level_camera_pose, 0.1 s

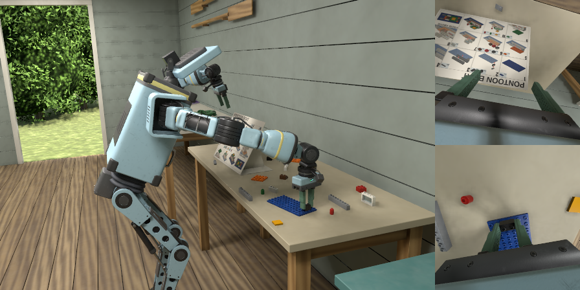R 323 581 1384, 1 100 0, -84 1 -54, 30. L 31 289 2219, 30 95 9, -29 0 96, 110. Base. Camera 615, -1 23 97, 100 4 0
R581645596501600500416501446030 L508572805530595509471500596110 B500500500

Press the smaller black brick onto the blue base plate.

R581647596501600500416501446000
